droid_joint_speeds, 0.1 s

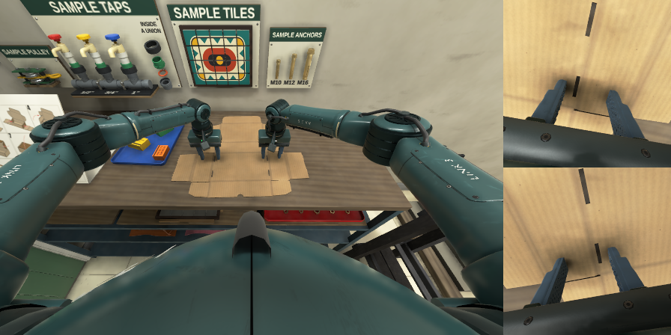R joints 79 11 -99 54 -95 72 -137, 590 -81 819, 7 0 -100, -3 100 0, 55. L joints 78 22 -96 58 86 -75 38, 584 169 817, 0 0 -100, -3 100 0, 55. Torso joints 390. Base. Head 0 50. Camera 107 0 1314, 64 0 -77, 0 -100 0

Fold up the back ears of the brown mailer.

[-0.06, -0.04, -0.01, -0.09, 0.00, -0.04, -0.04, 0.50, -0.06, -0.05, 0.00, -0.10, -0.01, 0.04, -0.04, 0.50, -0.001, 0.000, 0.000, 0.00, 0.00, 0.00]
